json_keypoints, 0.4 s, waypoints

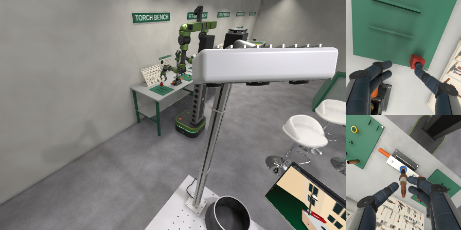R 423 -105 1093, -1 0 -100, -65 76 0, 19, tips 0 -19 146, 12 17 147, -12 17 146. L 509 163 913, -1 -1 -100, 99 14 -1, 47, tips 0 32 146, 12 -32 146, -12 -31 146. Base. Camera -1060 1830 1866, 51 -63 -59, -77 -64 1
{"right": {"points": [424.5, -105.2, 1213.2, 436.1, -120.3, 1093.1, 410.8, -90.7, 1093.3], "thumb": [0.0, -18.7, 145.6], "index": [11.5, 17.5, 146.9], "middle": [-11.5, 17.2, 146.3]}, "left": {"points": [509.3, 163.7, 1032.6, 541.7, 167.6, 912.4, 475.5, 158.4, 912.8], "thumb": [0.0, 32.4, 145.5], "index": [11.5, -31.5, 146.5], "middle": [-11.5, -31.5, 146.1]}, "base": [0.0, 0.0, 0.000]}

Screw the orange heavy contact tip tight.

{"right": {"points": [428.4, -108.4, 1213.2, 444.8, -109.3, 1093.1, 411.1, -108.3, 1093.2], "thumb": [0.0, -14.4, 145.6], "index": [11.5, 13.0, 146.7], "middle": [-11.5, 13.8, 146.3]}, "left": {"points": [509.0, 163.6, 1032.6, 541.5, 167.5, 912.5, 475.4, 158.3, 912.8], "thumb": [0.0, 32.1, 144.8], "index": [11.5, -31.3, 146.5], "middle": [-11.5, -31.3, 146.1]}, "base": [-0.1, -0.2, 0.000]}
